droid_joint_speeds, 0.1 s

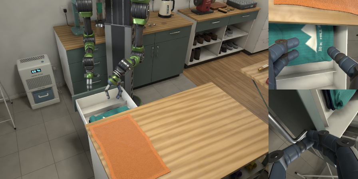R joints -21 -23 117 0 -91 4, 392 -111 767, 66 20 -73, 70 20 68, 0, tips 0 -7 142, 12 -3 142, -12 5 146. L joints -3 -1 115 29 -64 122, 578 154 903, 45 4 -89, 55 -80 24, 48, tips 0 33 146, 12 -32 147, -12 -32 147. Torso joints 612. Base. Camera 1693 547 1901, -77 -17 -62, -23 97 2

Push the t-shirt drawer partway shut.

[-0.10, 0.41, -0.31, 0.00, -0.08, -0.06, 1.00, 0.000, 0.000, 0.000, 0.000, 0.000, 0.000, 0.000, 0.000, 0.000, 0.00, 0.00, 0.00, 0.00, 0.00, 0.00, 0.61, 0.000, 0.000, 0.000, 0.000, 0.000, 0.000, 0.000, 0.000, 0.000, 0.000, 0.000, 0.000, 0.00]
